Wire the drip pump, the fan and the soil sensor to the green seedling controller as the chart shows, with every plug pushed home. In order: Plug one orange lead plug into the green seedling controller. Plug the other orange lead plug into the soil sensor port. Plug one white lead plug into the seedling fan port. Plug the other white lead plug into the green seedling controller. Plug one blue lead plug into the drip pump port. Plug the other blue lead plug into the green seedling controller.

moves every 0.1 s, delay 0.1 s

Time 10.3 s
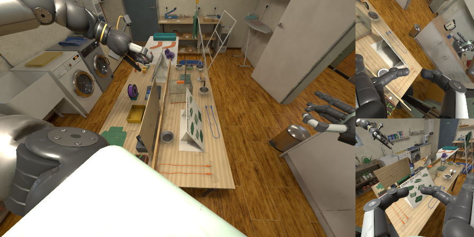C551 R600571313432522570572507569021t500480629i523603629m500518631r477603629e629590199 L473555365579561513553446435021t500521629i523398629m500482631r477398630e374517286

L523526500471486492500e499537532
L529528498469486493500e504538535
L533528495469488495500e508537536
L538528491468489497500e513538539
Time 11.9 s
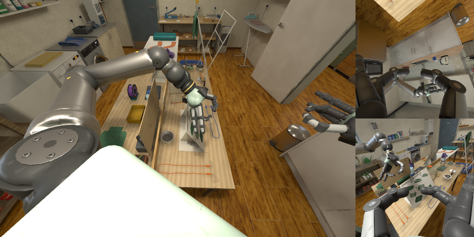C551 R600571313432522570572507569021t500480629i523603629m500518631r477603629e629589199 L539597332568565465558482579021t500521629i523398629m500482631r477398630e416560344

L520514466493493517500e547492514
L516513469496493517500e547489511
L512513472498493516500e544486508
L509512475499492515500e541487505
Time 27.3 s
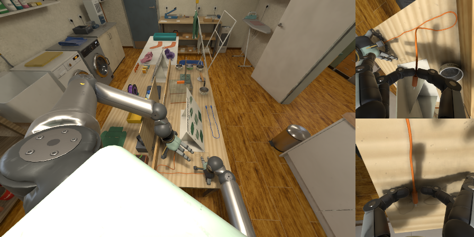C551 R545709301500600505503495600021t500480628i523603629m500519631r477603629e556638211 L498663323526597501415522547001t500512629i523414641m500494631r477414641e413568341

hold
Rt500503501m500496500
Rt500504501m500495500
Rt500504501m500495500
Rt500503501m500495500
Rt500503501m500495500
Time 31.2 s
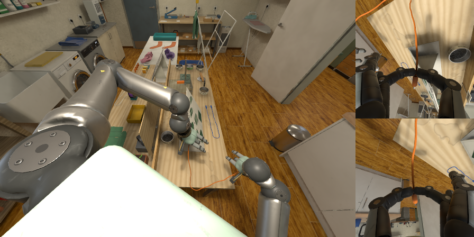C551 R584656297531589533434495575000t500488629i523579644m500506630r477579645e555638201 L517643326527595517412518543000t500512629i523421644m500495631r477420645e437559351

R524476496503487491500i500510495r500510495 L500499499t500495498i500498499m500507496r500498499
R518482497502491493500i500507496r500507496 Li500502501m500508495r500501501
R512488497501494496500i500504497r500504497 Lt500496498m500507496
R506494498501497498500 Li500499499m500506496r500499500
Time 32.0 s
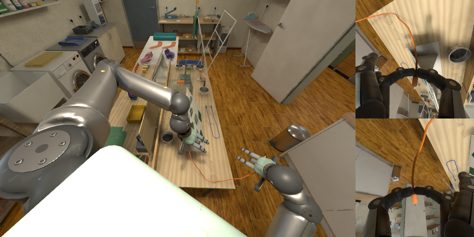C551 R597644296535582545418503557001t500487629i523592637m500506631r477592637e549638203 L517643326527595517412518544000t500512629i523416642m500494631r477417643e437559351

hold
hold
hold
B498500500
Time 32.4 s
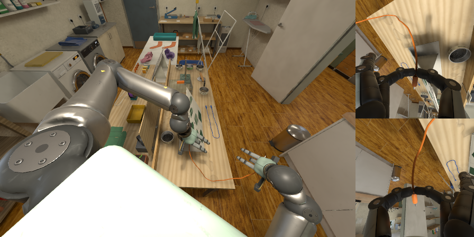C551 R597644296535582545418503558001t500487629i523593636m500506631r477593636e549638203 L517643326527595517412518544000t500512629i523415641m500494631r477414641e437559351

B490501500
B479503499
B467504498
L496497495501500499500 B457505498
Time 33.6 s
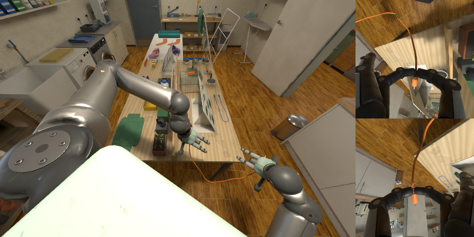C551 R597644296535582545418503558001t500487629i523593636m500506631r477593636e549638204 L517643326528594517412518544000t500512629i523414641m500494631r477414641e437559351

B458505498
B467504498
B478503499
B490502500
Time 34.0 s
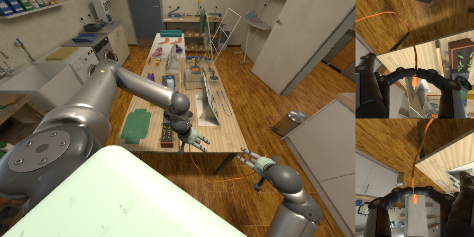C551 R598644296535582545418503558001t500487629i523593636m500506631r477593636e550639204 L518643327528594517412518544000t500512629i523414641m500494631r477414641e438559352

B496503499
B496507497
B490513495
B485520493
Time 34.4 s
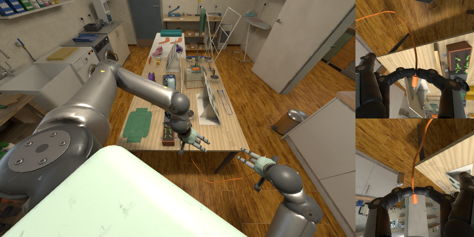C551 R597644296534583545418503558001t500487629i523593636m500506631r477593636e548638203 L517643326528595517412518543000t500512629i523414641m500494631r477414641e436559350

B480526491
B475532489
B471537487
B469541485
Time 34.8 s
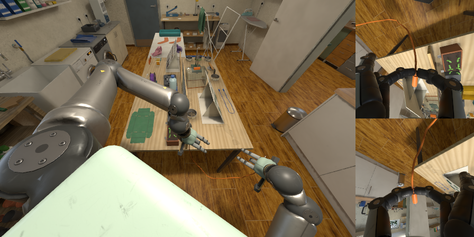C551 R596644295534582545418503558001t500487629i523593636m500506631r477593636e548638203 L517643326528595517412518544000t500512629i523414641m500494631r477414641e436559351

B466546484
B463549483
B461552482
B459554481
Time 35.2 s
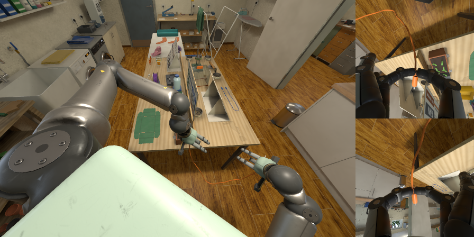C551 R597644296534582545418503558001t500487629i523593636m500506631r477593636e548638203 L517643326528595517412518543000t500512629i523414641m500494631r477414641e436559350

B457556480
B457556480
B458557480
B459556480
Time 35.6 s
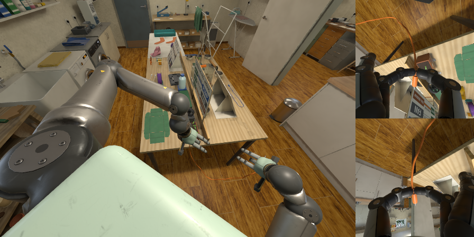C551 R597644296535582545418503558001t500487629i523593636m500506631r477593636e549638203 L517643326528594517412518544000t500512629i523414641m500494631r477414641e437559351

B459555480
B460553481
B462550482
B465546484
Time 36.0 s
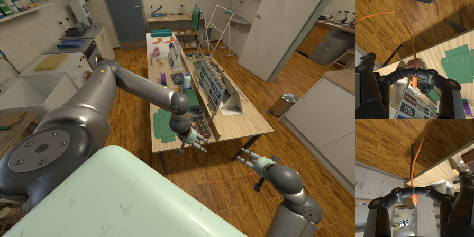C551 R597644296535582545418503558001t500487629i523593636m500506631r477593636e549638203 L517643326528594517412518543000t500512629i523414641m500494631r477414641e437559350

B468543485
B470539486
B473534487
B478529490
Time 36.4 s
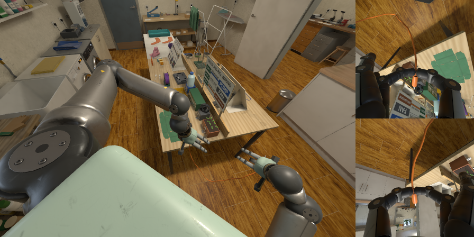C551 R597644296535582545418503558001t500487629i523593636m500506631r477593636e550638203 L518643326528594517412518544000t500512629i523414641m500494631r477414641e438559351

B482524492
B487517494
B491511496
hold
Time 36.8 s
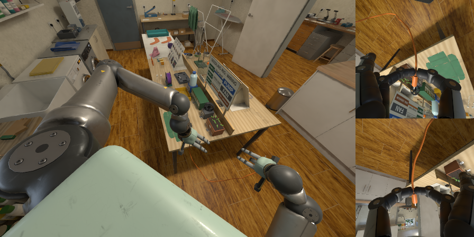C551 R598644296535582545418503558001t500487629i523593636m500506631r477593636e550638203 L518643326528594517412518544000t500512629i523414641m500494631r477414641e439559351

B499504498
B499508495
B498515490
B497522486
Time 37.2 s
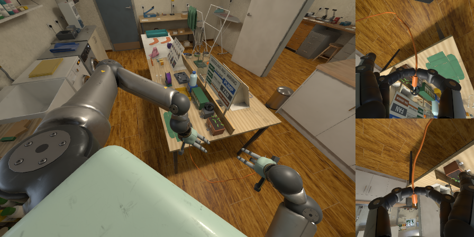C551 R597644296534582545418503558001t500487629i523593636m500506631r477593636e548638204 L517643326528595517412518544000t500512629i523414641m500494631r477414641e436559351

B496529482
B496535478
B495541475
B495546471
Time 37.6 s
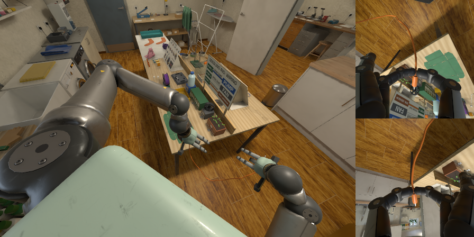C551 R597644296535582545418503558001t500487629i523593636m500506631r477593636e549638204 L517643326528594517412518543000t500512629i523414641m500494631r477414641e437559351

B494551467
B494555465
B493559463
B493563461
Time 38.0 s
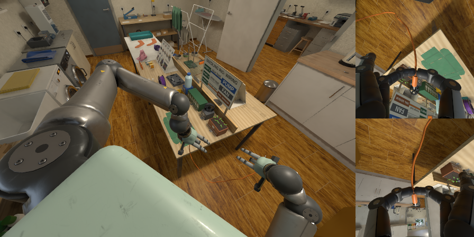C551 R597644296534582545418503558001t500487629i523593636m500506631r477593636e548638203 L517643326528595517412518543000t500512629i523414641m500494631r477414641e436559351

B493566459
B494566458
B493567458
B493567458
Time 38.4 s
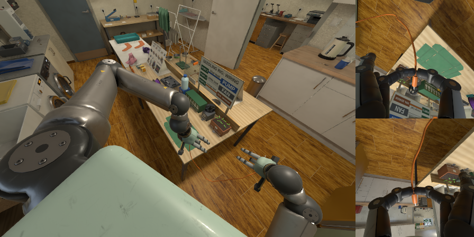C551 R597644296535582545418503558001t500487629i523593636m500506631r477593636e549638204 L517643326528594517412518544000t500512629i523414641m500494631r477414641e437559351

B493567458
B493567458
B493564459
B494562461
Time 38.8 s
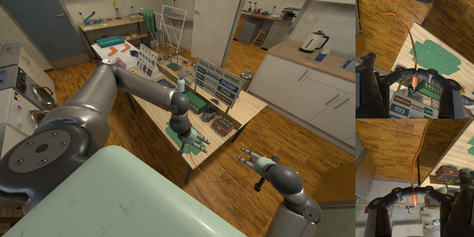C551 R597644296535582545418503558001t500487629i523593636m500506631r477593636e549638203 L517643326528595517412518543000t500512629i523414641m500494631r477414641e437559351

B494558463
B494554466
B494550468
B495546471
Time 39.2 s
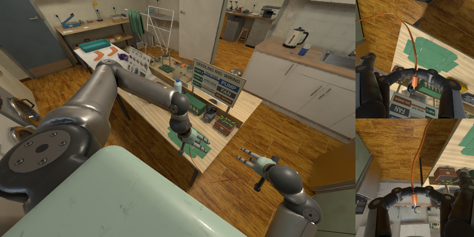C551 R597644296535582545418503558001t500487629i523593636m500506631r477593636e550638203 L518643326528594517412518543000t500512629i523414641m500494631r477414641e438559350

B495539475
B496533479
B496528482
B497522486
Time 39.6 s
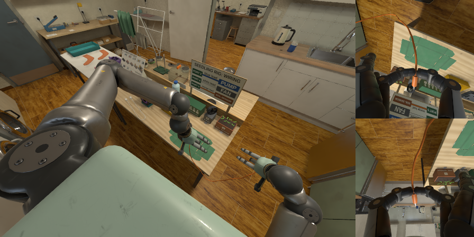C551 R598644296535582545418503558001t500487629i523593636m500506631r477593636e550638203 L518643326528594517412518543000t500512629i523414641m500494631r477414641e438559350

B498514491
B499507496
B501504498
B504508497
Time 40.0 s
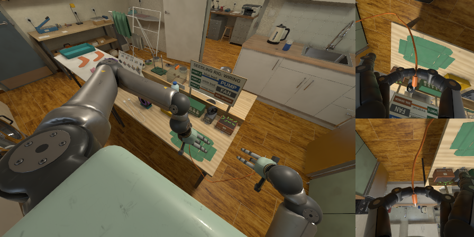C551 R598644295535582545418503558001t500487629i523593636m500506631r477593636e550638203 L518643326528594517412518543000t500512629i523414641m500494631r477414641e438559350

B508517493
B513526489
B517534486
B520542484
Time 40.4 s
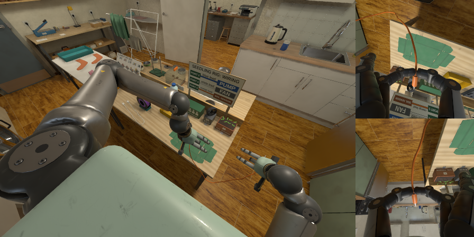C551 R597644297534582545418502558001t500487629i523593636m500506631r477593636e548639205 L517643327527595518412517544000t500512629i523414641m500494631r477414641e436559353

B523548481
B526552478
B529556476
B530559475
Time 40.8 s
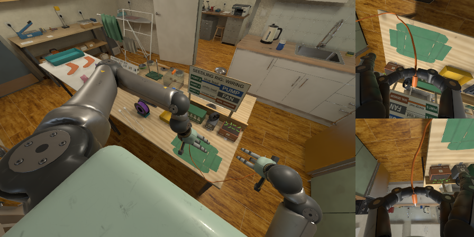C551 R597644296535582545418503558001t500487629i523593636m500506631r477593636e549638204 L517643326528594517412518543000t500512629i523414641m500494631r477414641e437559351

B531561475
B530560475
B530560475
B528556477
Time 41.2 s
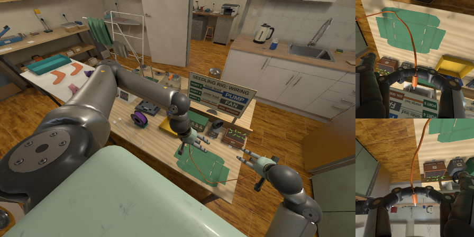C551 R597644296535582545418503558001t500487629i523593636m500506631r477593636e549638203 L517643326528595517412518544000t500512629i523414641m500494631r477414641e437559351

B527554478
B525549480
B521542483
B518535485
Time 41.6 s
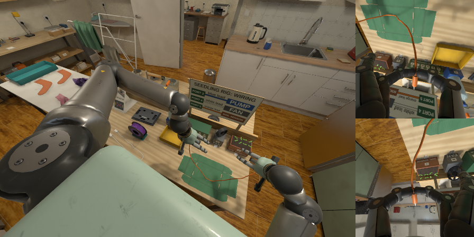C551 R597644295535582545418503558001t500487629i523593636m500506631r477593636e549638203 L518643326528594517412518543000t500512629i523414641m500494631r477414641e438559350

B514529488
B509520492
B505511496
hold
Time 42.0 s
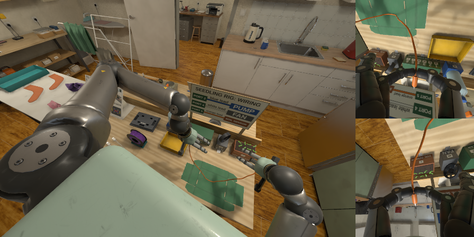C551 R597644295535582545418503558001t500487629i523593636m500506631r477593636e549638202 L518643325528595517412518543000t500512629i523414641m500494631r477414641e438559349

hold
hold
hold
hold
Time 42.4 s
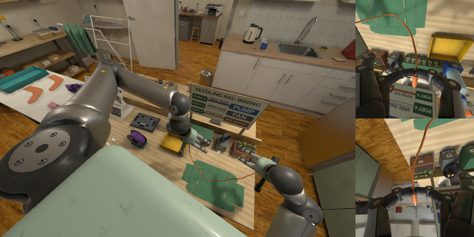C551 R597644296535582545418503558001t500487629i523593636m500506631r477593636e548638203 L517643326528594517412518544000t500512629i523414641m500494631r477414641e437559351

hold
hold
hold
hold
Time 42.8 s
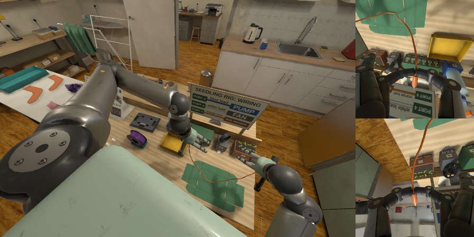C551 R597644296535582545418503558001t500487629i523593636m500506631r477593636e549638203 L517643326528595517412518543000t500512629i523414641m500494631r477414641e437559350

hold
hold
hold
hold
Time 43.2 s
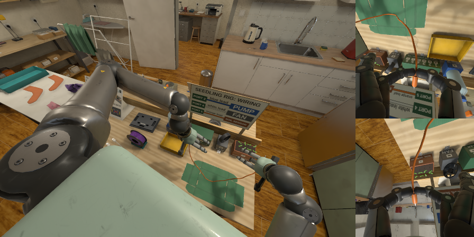C551 R597644296535582545418503558001t500487629i523593636m500506631r477593636e549638203 L517643326528595517412518543000t500512629i523414641m500494631r477414641e437559351

R500505500499500501500 L502504499500500501500
R501511501497499502500 L505511501499500502500
R503519504494498504500 L508521504498500503500
R503528507491497505500 L510529506497500505500
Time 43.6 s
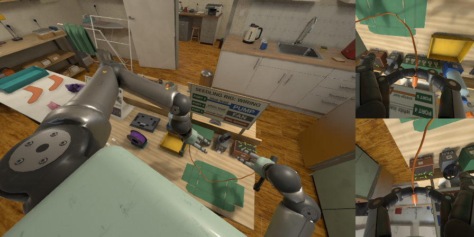C551 R597646296533584543418503557001t500487629i523593636m500506631r477593636e549638204 L518646326526595517412517543000t500512629i523414641m500494631r477414641e439561351

R503537509489496507500 L513537507496500506500
R504544510487495508500 L516544508496499507500
R504546511487495509500 L517547509496499507500i500499499r500499499e531521497
R505547511486495509500 L517548509495500507500i500498499e533520495
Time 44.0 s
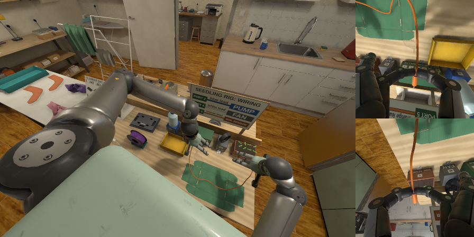C551 R598662300522593530414504552001t500487629i523593636m500506631r477593636e549638212 L524662330518598511410512542000t500512629i523414641m500494631r477414641e448569350

R504546511486495509500 L517547509495500507500i500497498r500497498
R504544510487495508500 L516545509496499507500i500496498r500496498
R503539509489496507500 L514540507496499506500i500496498r500496498
R503531507491497506500 L511532506497500505500i500496498r500497498
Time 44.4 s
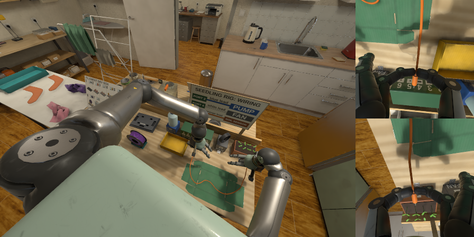C551 R600683305508599511410502544001t500487629i523593636m500506631r477593636e558635223 L531683334506600504409504541000t500512629i523412639m500494631r477411639e462578347

R501522505494497504500 L508523504498500503500i500498498r500498498
R500513502496498502500 L505513502499500501500i500499499
R499506500 L501506500i500499499
R499500500500500501500
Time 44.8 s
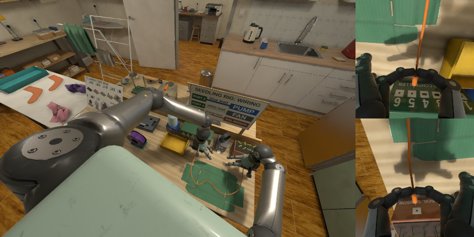C551 R600695307501600500408501540001t500487629i523593636m500506631r477593636e565633229 L534694336500600500409500540000t500512629i523408637m500494631r477408637e471584343

Li500501501r500501501
Li500503502r500503502
L501499501i500504503r500504503
L504500508502500500500i500504502r500504503
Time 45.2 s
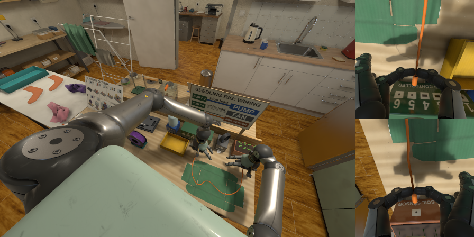C551 R601695307500600500408500540001t500487629i523593636m500506631r477593636e566632230 L535695336501600500409501540000t500512629i523408638m500494631r477408638e471585343

L508501514504500499500
L508501514504500499500
L506501512504499499500
L504502508
